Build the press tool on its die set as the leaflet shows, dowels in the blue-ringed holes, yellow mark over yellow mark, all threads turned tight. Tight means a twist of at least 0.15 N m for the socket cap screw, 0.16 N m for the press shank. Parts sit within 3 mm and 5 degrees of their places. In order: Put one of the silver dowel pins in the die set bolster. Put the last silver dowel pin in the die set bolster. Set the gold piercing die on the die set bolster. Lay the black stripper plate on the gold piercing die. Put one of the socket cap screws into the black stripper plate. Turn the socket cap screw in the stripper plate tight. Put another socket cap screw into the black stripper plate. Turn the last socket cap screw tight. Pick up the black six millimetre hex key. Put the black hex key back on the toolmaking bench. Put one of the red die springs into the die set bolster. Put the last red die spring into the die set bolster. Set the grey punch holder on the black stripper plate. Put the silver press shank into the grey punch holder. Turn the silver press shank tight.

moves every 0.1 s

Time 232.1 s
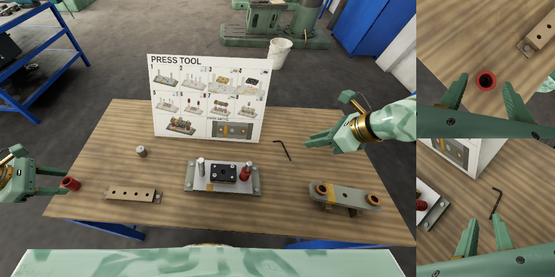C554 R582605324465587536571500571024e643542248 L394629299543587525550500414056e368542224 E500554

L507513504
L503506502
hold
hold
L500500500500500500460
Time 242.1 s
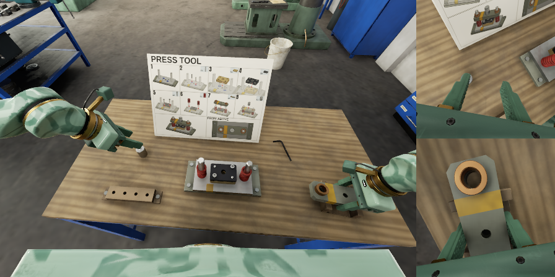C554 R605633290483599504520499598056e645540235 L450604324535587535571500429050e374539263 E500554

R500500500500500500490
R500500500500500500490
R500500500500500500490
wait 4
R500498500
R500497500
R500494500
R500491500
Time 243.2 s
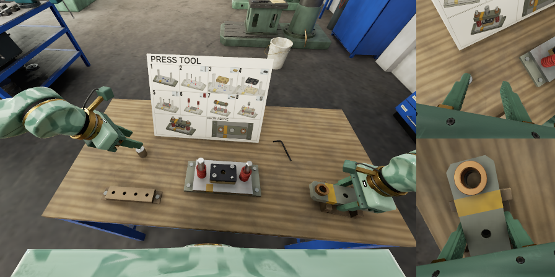C554 R605632290483599504521500598056e645539235 L450604324535587535571500429050e374539263 E500554

R500487500
R499484500
R497481500
R496473501
R493470502 L499500499
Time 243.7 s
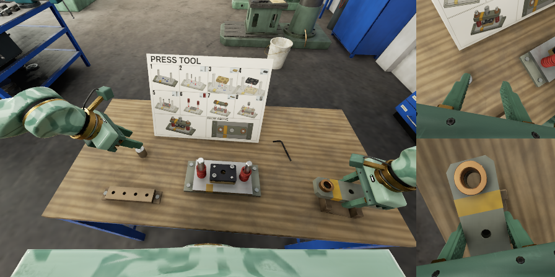C554 R604624290483599504520500598056e645537232 L450604324535587535571500429050e374539263 E500554

R487471502
R482473503
R478472504500499500500
R474473505
R469475506501498500500
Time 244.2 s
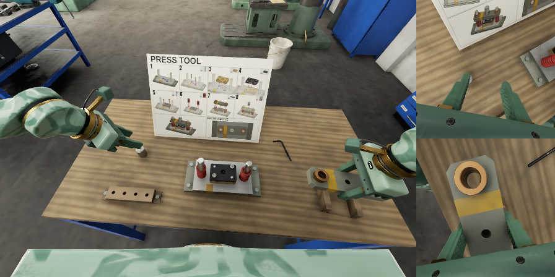C554 R592611292484599503519500598056e645537235 L450604324535587535571500429050e374539263 E500554

R465477507
R462479507500498501500
R461480508500498501500e493510537
R460481508500498500500e491508541
R460482508501497500500e488505543
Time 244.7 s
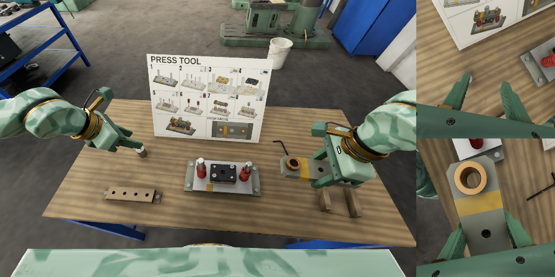C554 R571603297484599503516500599056e642543253 L450604324535587535571500429050e374539263 E500554

R459484507501497501500e483506544
R459484507500498501500e479506545
R459485507500497501500e475503545
R459485508e473501543
R459486507500498500500e469502542
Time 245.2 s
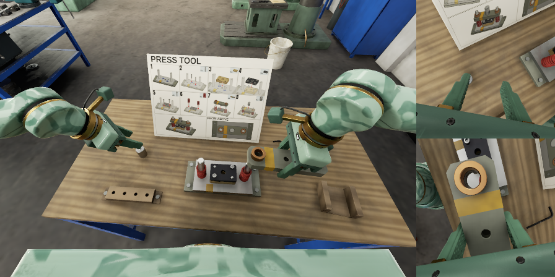C554 R551598300483599502512500599056e630546278 L450604324535587535571500429050e374539263 E500554

R458487507501497500500e466501540
R459490507e466500535
R461493507500498501500e466500530
R463495507500498501500e467501526
R468498506e471503520
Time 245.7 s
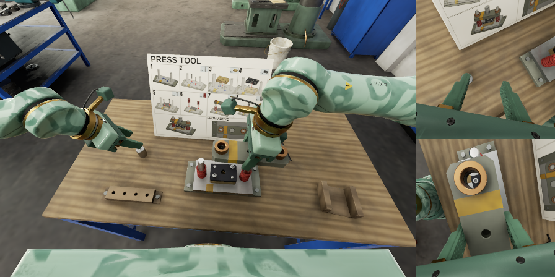C554 R527596305483599501508500600056e610548296 L450604324535587535571500429050e374539263 E500554

R473502505501499500500e475503515
R478505503e479504511
R483506502500499500500e484505508
R489506502e489504505
R493506501e494504502
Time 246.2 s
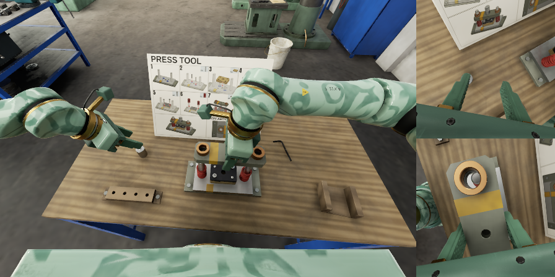C554 R518601306483599501507500600056e599552302 L450604324535587535571499429050e374539263 E500554

R497504500e498504500
R500502499e500502500
R501500499e501500500
R500498499e501499500
R500496499e501498500
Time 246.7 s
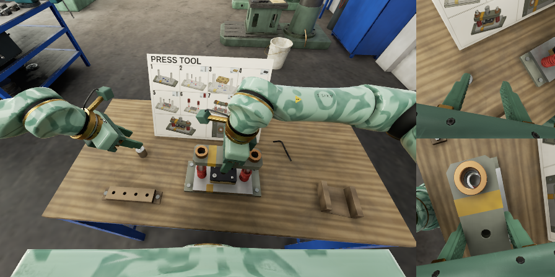C554 R517606307483599501507500600056e598554302 L450604324535587535571499429050e374539263 E500554

Re501496501
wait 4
R501494498
hold
hold
R500494499
hold
hold
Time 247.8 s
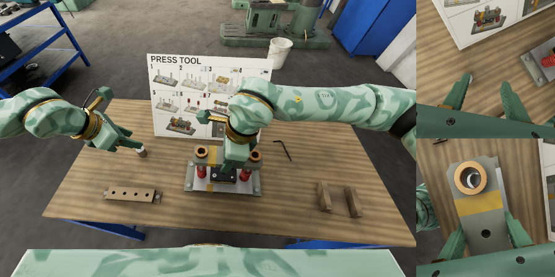C554 R517605307483599501507500600056e598554302 L450604324535587535571499429050e374539263 E500554

R500495499
R500497499
R499500498500499500500
R499501499
R499501499
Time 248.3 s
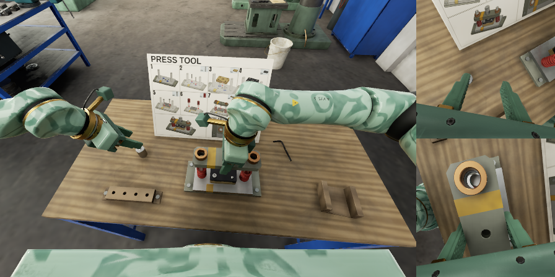C554 R516608307483599501506500600056e598555302 L450604324535587535571499429050e374539263 E500554

R499502499501500499500
R500502499
R500502499
R500503499
R500504499
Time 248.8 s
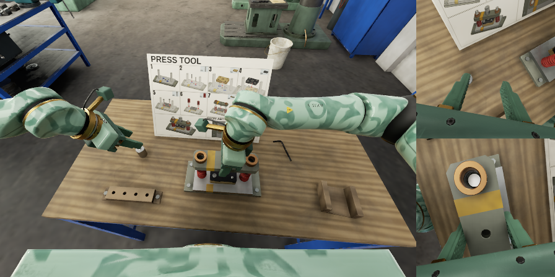C554 R516612307484599501506500600056e597557302 L450604324535587535571499429050e374539263 E500554

R500506498
R500506498
R500507498
R501508498
R500506498
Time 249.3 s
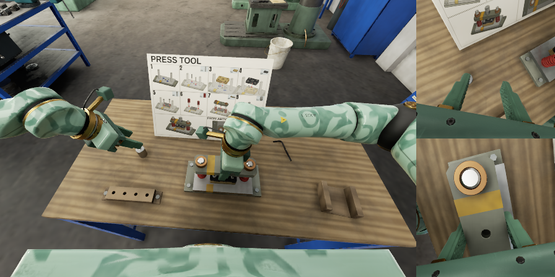C554 R516619307484599501506500600056e597561300 L450604324535587535571499429050e374539263 E500554

R500505498
R501503498500499500500
R501503498
R501501498
hold
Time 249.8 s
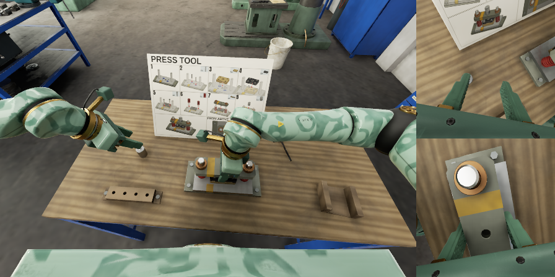C554 R516622307483599501506500600056e597563300 L450604324535587535571499429050e374539263 E500554

R500500498
hold
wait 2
L497503500501501499500
R500505498501499500520 L494509501502503498500
R500504498 L491516503503505496500
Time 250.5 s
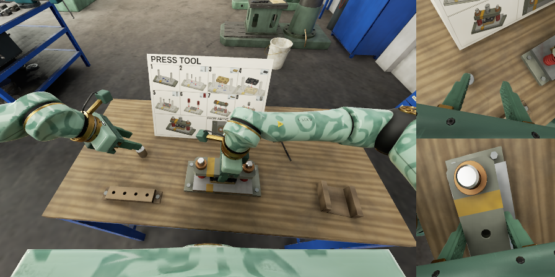C554 R516622307483599501506500600056e597563300 L448607325538585535568499427050e373540262 E500554

R500502498 L488522504504508494500
R500493498 L487524504506510492500
R501483499501500500500 L487524504507510491500
R505469500501502500500 L486523504507510491500
R511466502501504501500 L486523505506508493504
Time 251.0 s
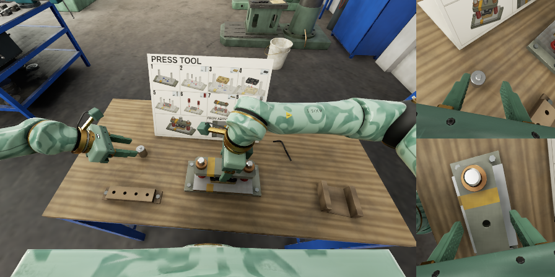C554 R517613307483598502508499600076e598559301 L441621327557574535554499416050e372545257 E500554

R520469507503508503500 L489518505505505495500
R529473510504512504500 L493512503503503497500
R537479512504516506500 L496505500502502499500
R541485513505519507500 L499501499
R543491514505520508500
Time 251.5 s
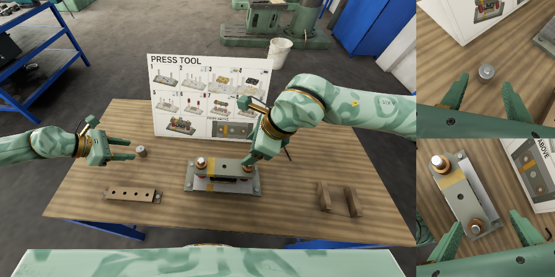C554 R535601314475595516536494593076e617553290 L438625328561571536550501413054e372548257 E500554

R544495515505520509500
R545499515504519510500
R544503514504518510500
R541509512503515509500
R536513511502512507500
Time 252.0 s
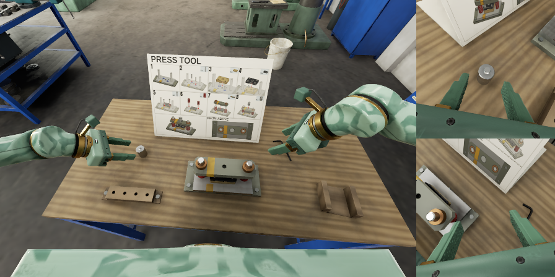C554 R559603322466588532566498575076e636552265 L438625328561571536550501413054e372548257 E500554

R527512508502508504500
R516509505501504503500
R507505502
R502501500501501500500
hold
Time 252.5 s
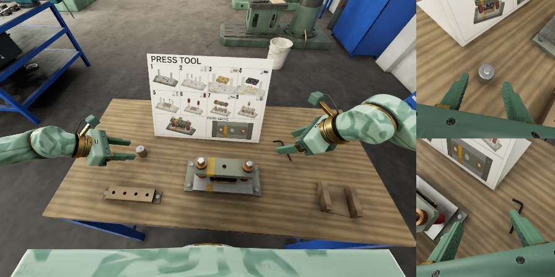C554 R565606324465587536570499571076e639551258 L438625328561571536550501413054e372548257 E500554

hold
hold
hold
R499500500
R499500501
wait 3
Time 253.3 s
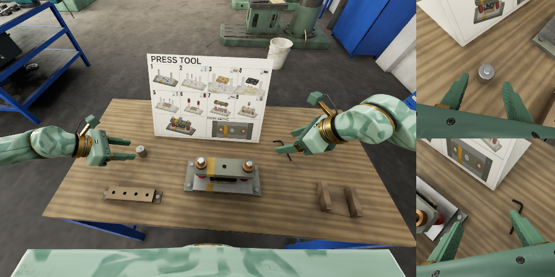C554 R565607324465587536570499571076e639552258 L438625328561571536550501413054e372548257 E500554

L504504502
L508509504
L512514507
L515517508e510508520
L514515506499500499500e509507517
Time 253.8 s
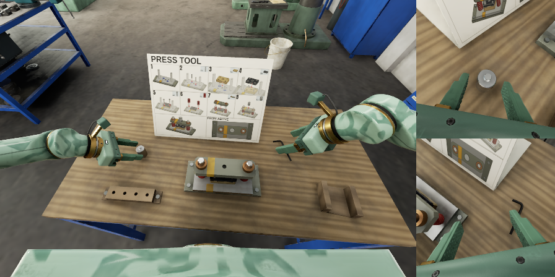C554 R565607324465587536570499571076e639551258 L443631331561571536550500413054e375552263 E500554

L509510505
L504506502
hold
hold
hold
hold
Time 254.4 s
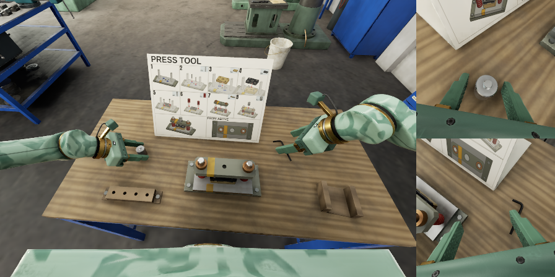C554 R565607324465587536570499571076e639552258 L446634333562570535550499413054e377553266 E500554

L500499500500500500460
L500499500500500500460
L500500500500500500467
hold
hold
hold
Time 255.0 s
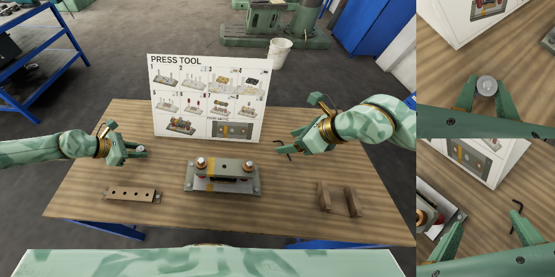C554 R565607324465587536570499571076e639552258 L446634333562570535550500413029e377553266 E500554

R496496498499501502500 L500494500
R490491494497502504500 L501487499499499500500
R482484489494505509500 L505475497496496497500
R474478485491507514500 L511466494491492492500
R469473482487509519500 L520465490484487487500
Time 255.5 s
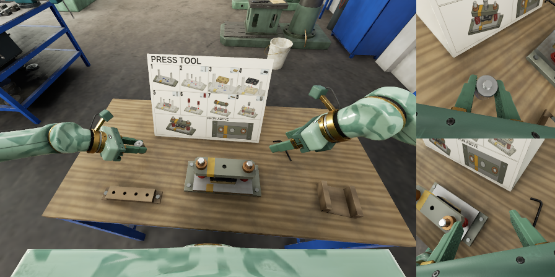C554 R555599319454583529575519563076e639551259 L449623331564569534557486419029e375548264 E500554

R467470481483512523474 L527469487477483484500
R466469480479512524500 L529473485473481482500
R466468480476511525500 L530477485471480481500
R464469480475511524500 L529480485469480482500
R463471481475509522500 L528482485468481482500
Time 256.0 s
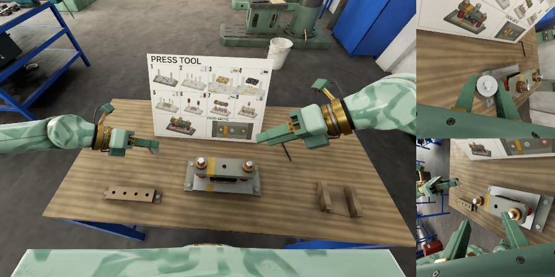C554 R536582308425565510565571527050e638553261 L465610323576561525565432467029e376545266 E500554

R462476483477507519500e491511515 L526484486468482483500e504498508
R462483485480505515500 L525484487467483484500
R465493489486503510500 L525484487466484485500
R470501493492502506500 L526485486465484485500
R480504497 L526485486464485486500
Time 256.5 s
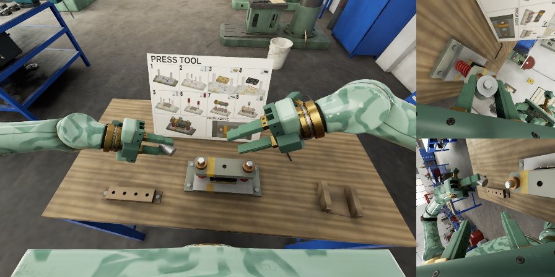C554 R519576302414551500551586500050e631561270 L478602317585550516544415531029e378544270 E500554

R489503499 L526484486464487487500
R496502499500500501500 L527484485464488488500
L528484484463489488500
L529482484462490489500
L531481483463491490500
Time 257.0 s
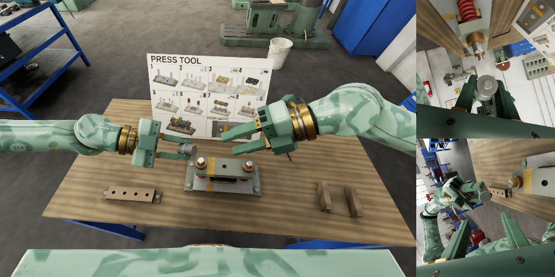C554 R516577301413550500550587500050e629563272 L496592308594535505510459591029e383545277 E500554

L532481483466492492500
L531481483470494493500
L524484487479497495500
L515490491487498497500
L506495495
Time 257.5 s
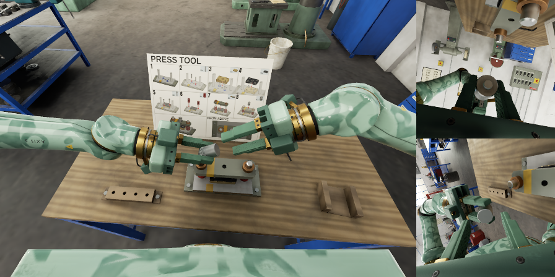C554 R516577301413550500550587500050e629563272 L508585302596527500500499600029e389546285 E500554

L501498498
hold
L500499500
hold
R497501499
R494502498
R490504496500500499500
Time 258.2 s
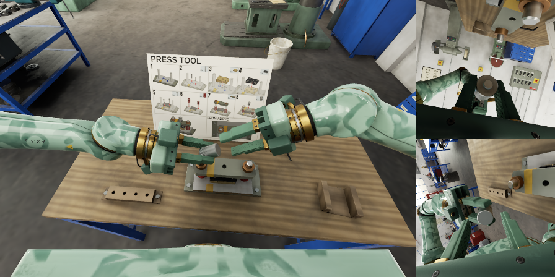C554 R516578301413550500550587500050e628563273 L509585301596526500500500600029e389546285 E500554

R486506496
R484508498
R484508499
R487507499
R491505499
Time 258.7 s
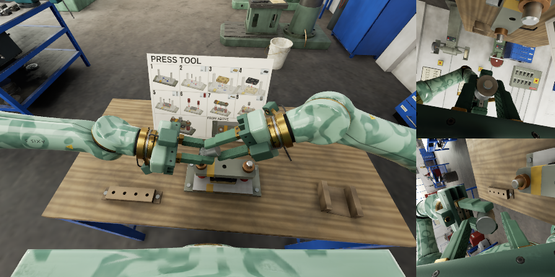C554 R507582300414550499550586500050e623568278 L509585301596526500500500600029e389546285 E500554

R496502499
hold
hold
R500500500501500500460
R500500500501500500460
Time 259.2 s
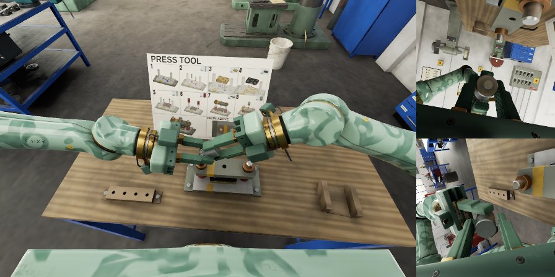C554 R506583300414550500550586500030e622569279 L509585301596526500500500600029e389546285 E500554

R500499499500500500462
hold
hold
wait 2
L500500500500500500518
L499499500
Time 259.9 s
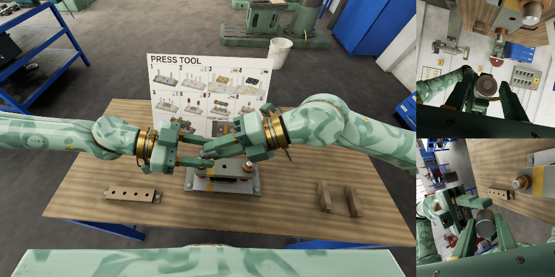C554 R506583300414550500550586500029e622568279 L509585301596526500500500600047e389547285 E500554

L496498499
L488497499501500500500
L478495500503501501500
R500500500501500500500 L468495501511502504500
R501500500503499499500 L462496503520503507500
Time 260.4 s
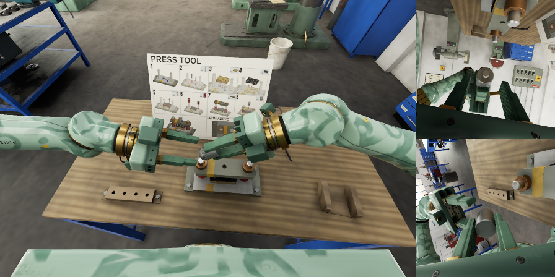C554 R506583300414551500551586501029e622569279 L499583302596529501502492600047e383542278 E500554

R502502500510494496500 L462499505528506510500
R503504501518488494500 L464501506534509513500
R503505504526482491500 L467503507537511515500
R504506504531477489500 L470504507537512517500e490484480
R505506503532474489500 L472504506536514518500e490494479
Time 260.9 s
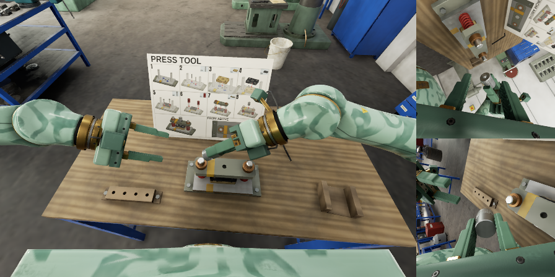C554 R508586301421562500555570546029e620563283 L480584305587549510526439575047e375530264 E500554

R505506502531473489500e498491508 L473504507535516519500e491504479
R504505502529472488500e493479515 L474504508534517519500e492509481
R503504502528471488500e492472518 L474504508532518520500e494508483
R504504502527470488500 L473505509531519521500e495503487
R505504503525468489500 L473505509529521522500
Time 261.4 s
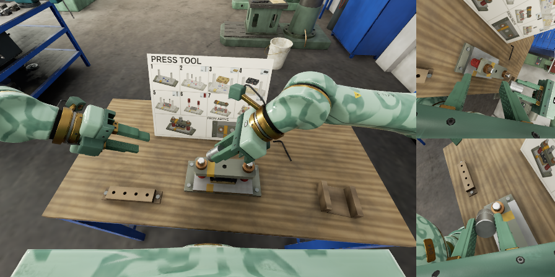C554 R510589303437577500523519595029e616552291 L465587309570568521567427513047e371533254 E500554

R505504502524466489500 L474505509527522523500
R504504502523465489500 L474505511526523523500
R504503502522465488500 L473506514524524523500
R504503502520463488500 L475507517522524524500
R504503502518462488500 L484509520518523523500
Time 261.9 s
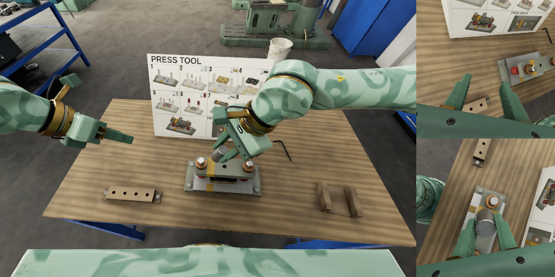C554 R513593304457590499450477583029e609541298 L450591317545583532581476447047e371532253 E500554

R505503502517461489500 L493510522515521521500
R505504502515461489500 L500508518510515515500
R505504502514461488500 L505504511506509509500
R505503501512460488500 L504501505503504504500
R504503501510459489500
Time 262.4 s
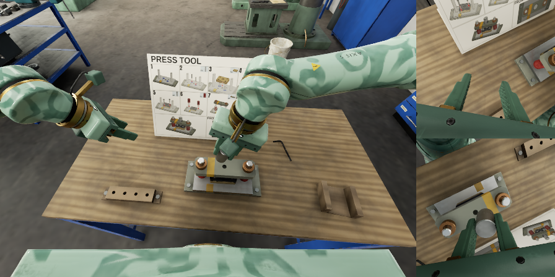C554 R515595306478598499404478517029e600529303 L450594324535587535571500429047e375528263 E500554

R504504501508459489500
R505505502506460488500
R505506502504462489500
R504509501502466491500
R503514501501476493500
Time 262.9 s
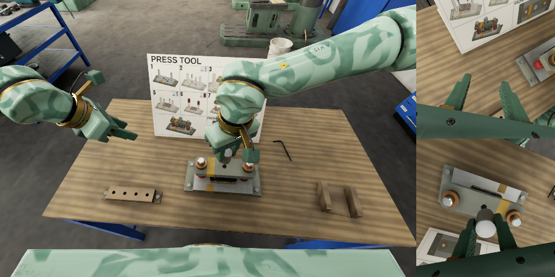C554 R518600307497600499414497449029e588521306 L450594324535587535571500429047e375528263 E500554

R501517500501486496500
R500515500501493498500
R500511500
hold
hold
